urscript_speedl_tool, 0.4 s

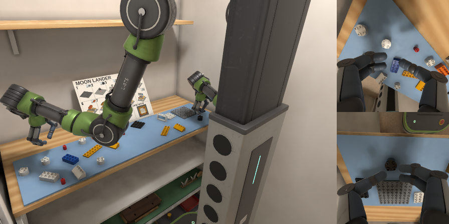R 208 569 1161, 0 100 0, -69 0 -73, 23, tips 0 -21 129, 12 19 131, -12 19 131. L -497 516 749, 0 100 0, 24 0 97, 23, tips 0 20 130, 12 -20 131, -12 -20 131. Base. Camera 626, 1 44 90, 100 -3 0

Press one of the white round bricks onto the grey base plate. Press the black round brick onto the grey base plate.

speedl(in_tool([0.000, 0.000, 0.000, 0.00, 0.00, 0.00]), a=5) # right
rq_move(210) # right
set_thumb([0.000, 0.000, 0.000]) # right
set_index([0.000, 0.000, 0.000]) # right
set_middle([0.000, 0.000, 0.000]) # right
speedl(in_tool([0.009, -0.045, 0.104, 0.00, -0.01, 0.30]), a=5) # left
rq_move(210) # left
set_thumb([0.000, 0.000, 0.000]) # left
set_index([0.000, 0.000, 0.000]) # left
set_middle([0.000, 0.000, 0.000]) # left
set_base([0.000, 0.000, 0.000])
